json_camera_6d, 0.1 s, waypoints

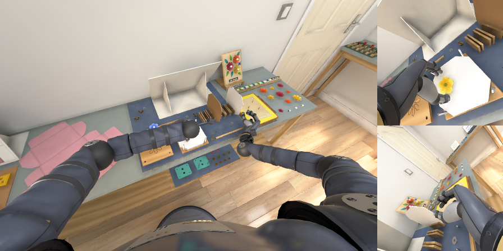R 322 -68 777, -24 -78 58, 97 -20 15, 13, tips 15 33 124, 24 61 126, 6 61 126, -10 40 66, -21 39 60. L -24 42 734, -1 58 82, 39 75 -53, 63, tips 15 -6 125, 23 -84 126, 7 -84 125, -9 -41 64, -21 -39 58. Base. Head -8 53. Camera 679, 0 -60 -80
{"right": {"position": [0.322, -0.068, 0.777], "rotation": [0.001, -0.594, -0.805, 0.970, -0.196, 0.146], "gripper": 0.013, "thumb": [0.015, 0.033, 0.124], "index": [0.024, 0.061, 0.126], "middle": [0.006, 0.061, 0.126], "ring": [-0.010, 0.040, 0.066], "little": [-0.021, 0.039, 0.060]}, "left": {"position": [-0.024, 0.042, 0.734], "rotation": [0.921, -0.313, 0.234, 0.391, 0.754, -0.528], "gripper": 0.063, "thumb": [0.015, -0.006, 0.125], "index": [0.023, -0.084, 0.126], "middle": [0.007, -0.084, 0.125], "ring": [-0.009, -0.041, 0.064], "little": [-0.021, -0.039, 0.058]}, "base": [0.000, 0.000, 0.000], "head": [-0.134, 0.931]}

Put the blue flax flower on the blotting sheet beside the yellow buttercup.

{"right": {"position": [0.322, -0.068, 0.777], "rotation": [-0.004, -0.597, -0.802, 0.969, -0.200, 0.144], "gripper": 0.013, "thumb": [0.015, 0.033, 0.124], "index": [0.024, 0.061, 0.126], "middle": [0.006, 0.061, 0.126], "ring": [-0.010, 0.040, 0.066], "little": [-0.021, 0.039, 0.060]}, "left": {"position": [-0.036, 0.022, 0.715], "rotation": [0.922, -0.312, 0.230, 0.388, 0.758, -0.525], "gripper": 0.067, "thumb": [0.015, -0.006, 0.124], "index": [0.023, -0.087, 0.126], "middle": [0.007, -0.087, 0.125], "ring": [-0.010, -0.040, 0.064], "little": [-0.021, -0.039, 0.059]}, "base": [0.000, 0.000, 0.001], "head": [-0.131, 0.931]}
